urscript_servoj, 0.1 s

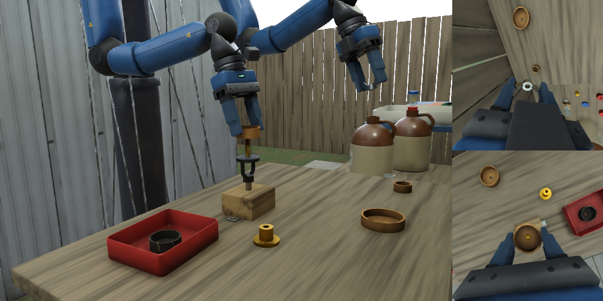R joints -18 -4 108 -8 -86 -156, 466 -126 189, 33 -4 -94, -12 -99 0, 53. L joints -6 19 93 0 -91 -105, 622 154 273, 37 -4 -93, -86 36 -36, 51. Torso joints 840. Base. Camera 955 -736 303, -66 73 -20, 75 66 -4
servoj([-0.3068, -0.0750, 1.8875, -0.1401, -1.5009, -2.7239]) # right
rq_move(111) # right
servoj([-0.1108, 0.3378, 1.6233, 0.0033, -1.5816, -1.8383]) # left
rq_move(118) # left
set_torso([0.840])
set_base([0.000, 0.000, 0.0000])

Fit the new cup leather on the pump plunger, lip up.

servoj([-0.3084, -0.0788, 1.8620, -0.1408, -1.4720, -2.7183]) # right
rq_move(123) # right
rq_move(144) # left
set_base([0.000, 0.000, 0.0001])
